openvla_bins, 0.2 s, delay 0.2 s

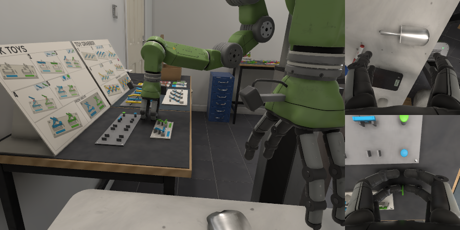R -86 17 855, -10 93 34, 8 -34 94, 7, tips 18 -13 131, 18 11 130, -18 11 131, -18 -11 131. L 166 92 332, -4 94 34, -19 -34 92, 126, tips 18 74 147, 18 -74 147, -18 -74 147, -18 74 147. Base. Camera 1108, 4 -94 -34

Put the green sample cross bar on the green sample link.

128 126 127 128 128 128 30 128 125 128 128 131 128 128 130 128 128 125 128 128 128 128 128 128 128 255 128 128 128 128 128 128 128 128 128 128 128 128 128 128 128
